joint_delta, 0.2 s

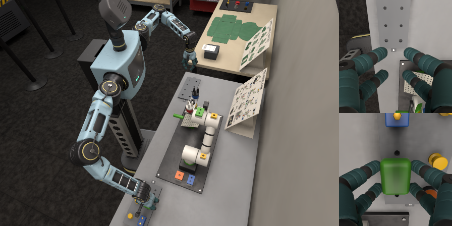R joints 69 91 -122 89 -88 37 6, 266 -549 808, 0 0 -100, -99 16 0, 37, tips 18 -26 130, 19 27 131, -19 27 131, -19 -26 131. L joints 85 88 -97 130 -98 81 33, 350 329 1014, 0 1 -100, 99 -16 0, 21, tips 18 19 131, 19 -18 131, -19 -18 131, -19 18 131. Torso joints 805. Base. Camera 486 -736 1896, -17 58 -80, 98 21 -6

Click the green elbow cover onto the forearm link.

R534561564625403605600485t500510498i500484496m500484496r500515496 L500500500500500500500499t500500500i500500500m500500500r500499500
